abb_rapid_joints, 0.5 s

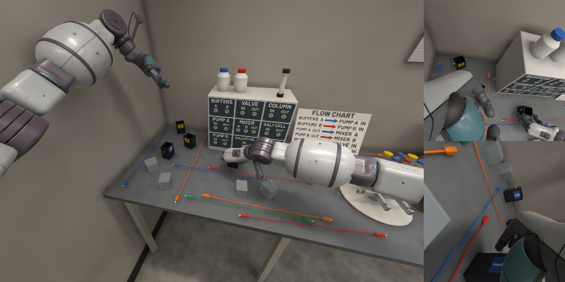R joints 95 51 -86 103 44 -34 -16, 824 -162 859, 62 -20 -76, 29 96 -1, 50, tips 22 10 154, 21 107 155, 9 55 90. L joints 116 27 -58 50 97 -98 43, 889 141 1230, -54 -57 -61, -80 12 59, 6, tips 24 -39 133, 26 -77 135, 8 -54 93. Torso joints 442. Base. Camera 222 -6 1414, 81 -6 -58, -7 -100 0
T_ROB_R: MoveAbsJ [95.4,50.7,-86.1,102.7,43.8,-34.1,-16.5], vmax, fine, tool0;
T_ROB_R: g_MoveTo 50.3;
T_ROB_R: Set_thumb [22.2,10.2,153.6];
T_ROB_R: Set_index [21.4,107.0,154.7];
T_ROB_R: Set_middle [8.6,54.7,90.0];
T_ROB_L: MoveAbsJ [116.3,26.6,-57.8,50.1,97.5,-98.2,42.9], vmax, fine, tool0;
T_ROB_L: g_MoveTo 5.9;
T_ROB_L: Set_thumb [24.3,-39.3,132.9];
T_ROB_L: Set_index [26.5,-76.9,135.1];
T_ROB_L: Set_middle [8.2,-54.3,93.0];
Set_torso [442.2];
Set_base [0.0,0.0,0.0];

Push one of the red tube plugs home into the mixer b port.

T_ROB_R: MoveAbsJ [96.3,52.2,-85.4,107.0,43.2,-37.0,-14.5], vmax, fine, tool0;
T_ROB_R: g_MoveTo 51.2;
T_ROB_R: Set_thumb [21.3,8.7,153.5];
T_ROB_R: Set_index [21.4,107.1,154.8];
T_ROB_R: Set_middle [8.6,54.5,92.0];
T_ROB_L: MoveAbsJ [116.3,26.7,-57.7,50.3,97.5,-98.2,43.0], vmax, fine, tool0;
T_ROB_L: g_MoveTo 6.2;
T_ROB_L: Set_thumb [24.4,-39.2,132.9];
T_ROB_L: Set_index [26.4,-77.1,135.2];
T_ROB_L: Set_middle [8.2,-54.3,93.1];
Set_base [0.0,-0.1,0.0];
